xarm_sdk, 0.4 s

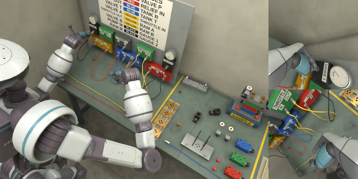R 590 -63 1027, -5 93 -35, 40 -31 -87, 16, tips 21 33 153, 23 83 155, 8 54 93. L 831 346 1024, 97 -16 -19, 1 -74 67, 0, tips 15 -56 150, 29 -61 154, 9 -75 154. Base. Camera -68 -651 2067, 50 32 -80, 56 -83 2
right.set_servo_cartesian([589.6, -63.5, 1027.3, -112.2, -20.7, 11.5])
right.set_gripper_position(111)
right.move_thumb(20.9, 32.8, 152.9)
right.move_index(22.8, 83.4, 154.5)
right.move_middle(8.3, 54.1, 92.9)
left.set_servo_cartesian([830.6, 345.7, 1024.1, 105.4, -45.8, 69.4])
left.set_gripper_position(0)
left.move_thumb(15.2, -56.5, 149.7)
left.move_index(28.6, -60.8, 153.9)
left.move_middle(8.8, -75.3, 153.5)
base.move(0.0, 0.0, 0.0)

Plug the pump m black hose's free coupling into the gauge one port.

right.set_servo_cartesian([588.5, -64.0, 1028.2, -112.2, -20.7, 11.5])
right.set_gripper_position(112)
right.move_thumb(21.0, 32.4, 152.9)
right.move_index(22.4, 83.3, 154.5)
right.move_middle(8.3, 54.2, 93.1)
left.set_servo_cartesian([845.3, 336.9, 1020.7, 109.7, -53.3, 65.7])
left.move_thumb(25.9, -82.6, 136.9)
left.move_index(28.5, -44.9, 146.2)
left.move_middle(8.0, -57.5, 145.9)
base.move(0.1, -0.1, 0.0)
